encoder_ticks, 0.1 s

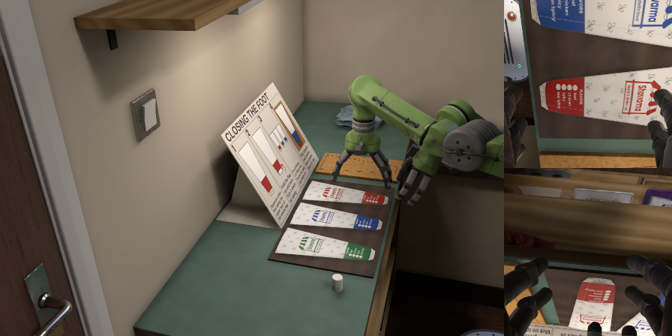R joints -27 -16 17 127 116 134 55, 416 -95 823, 43 -5 -90, -7 99 -9, 78, tips 18 -47 147, 18 47 147, -18 48 147, -18 -47 147. L joints -30 17 60 29 129 136 -21, 535 -66 859, 0 1 -100, 100 -1 0, 126, tips 19 74 147, 18 -74 147, -18 -74 146, -18 74 147. Torso joints 634. Base. Camera 348 1211 1572, 33 -82 -46, -94 -34 -6
1741,1866,2240,3495,3365,3576,2676,78,18,-47,147,18,47,147,-18,48,147,-18,-47,147,1703,2243,2733,2382,3512,3592,1805,126,19,74,147,18,-74,147,-18,-74,146,-18,74,147,634,0,0,2048

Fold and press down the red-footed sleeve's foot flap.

1698,1843,2179,3559,3432,3462,2856,78,18,-47,147,18,47,147,-18,48,147,-18,-47,147,1688,2261,2715,2384,3517,3587,1828,126,19,74,146,18,-74,147,-18,-74,146,-18,74,146,635,0,0,2048
